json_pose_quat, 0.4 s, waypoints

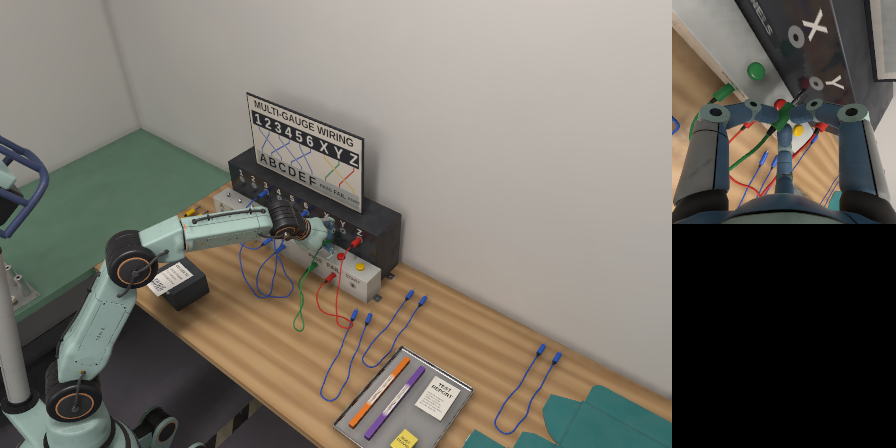R 675 -218 156, 65 -1 -76, 38 -87 33, 14, tips 0 -16 132, 13 7 132, -12 8 133. Base. Camera -168 -976 1186, 58 50 -65, 64 -77 -3
{"arm": {"position": [0.675, -0.218, 0.156], "rotation": [0.092, 0.907, 0.241, 0.334], "gripper": 0.014, "thumb": [0.000, -0.016, 0.132], "index": [0.013, 0.007, 0.132], "middle": [-0.012, 0.008, 0.133]}, "base": [0.000, 0.000, 0.000]}

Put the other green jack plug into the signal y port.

{"arm": {"position": [0.680, -0.220, 0.155], "gripper": 0.000, "thumb": [0.000, -0.007, 0.126], "middle": [-0.004, -0.003, 0.125]}}
